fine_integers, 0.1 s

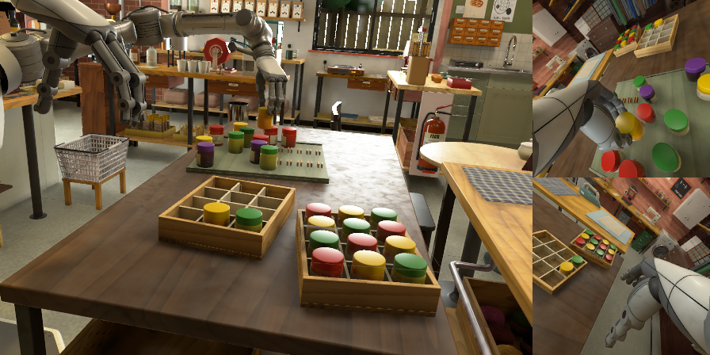R 616 -291 254, 0 0 -100, 100 0 0, 104, tips 9 -10 133, 25 112 135, 6 113 135, -11 113 131. L 690 490 137, 0 0 -100, -68 73 0, 36, tips 14 -22 134, 26 -76 136, 7 -74 135, -11 -45 61. Base. Camera 938 -800 365, -17 93 -32, 98 20 6
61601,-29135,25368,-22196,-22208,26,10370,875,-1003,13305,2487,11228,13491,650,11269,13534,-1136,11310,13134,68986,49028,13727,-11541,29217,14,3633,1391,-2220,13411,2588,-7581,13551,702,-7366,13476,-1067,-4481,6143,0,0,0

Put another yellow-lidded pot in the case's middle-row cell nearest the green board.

61621,-29125,25353,-22195,-22207,8,10370,877,-993,13308,2491,11221,13493,654,11266,13535,-1140,11305,13136,69292,47029,14043,-13964,28076,-46,2129,1491,-3920,13012,2463,-6659,13337,683,-6747,13277,-1067,-4623,6048,1,1,1
